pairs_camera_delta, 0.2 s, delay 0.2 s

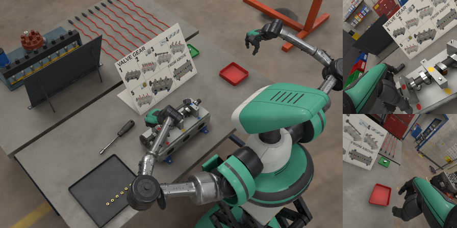R 385 -313 1679, 2 61 79, -43 -71 56, 22, tips 15 21 124, 16 72 125, 6 44 74, -10 40 66, -21 39 60. L -54 54 1507, 2 61 79, 69 57 -45, 69, tips 15 11 123, 15 -104 124, 6 -43 74, -10 -40 66, -22 -40 59. Base. Camera 1404, -2 -61 -80

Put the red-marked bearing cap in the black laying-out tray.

R: position x=+0 y=+0 z=+0 thumb thumb_x=+0 thumb_y=+0 thumb_z=+0 index index_x=+0 index_y=+0 index_z=+0 middle middle_x=+0 middle_y=+0 middle_z=+0 ring ring_x=+0 ring_y=+0 ring_z=+0 little little_x=+0 little_y=+0 little_z=+0 | L: position x=+1 y=+12 z=+15 grip=-2 thumb thumb_x=+0 thumb_y=-1 thumb_z=+0 index index_x=+0 index_y=+2 index_z=+0 middle middle_x=+0 middle_y=+0 middle_z=+0 little little_x=+0 little_y=+0 little_z=+0 | base forward=+0 left=+0 turn_left=+0.0
